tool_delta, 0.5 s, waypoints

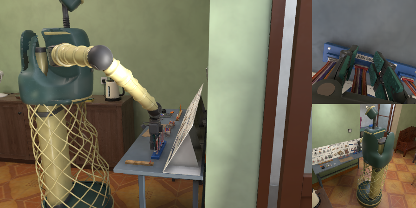R -19 628 1499, 0 100 0, 21 0 98, 36. Base. Camera 675, -1 24 97, 100 2 0

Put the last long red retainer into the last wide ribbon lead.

R501500495499500500486 B500500500
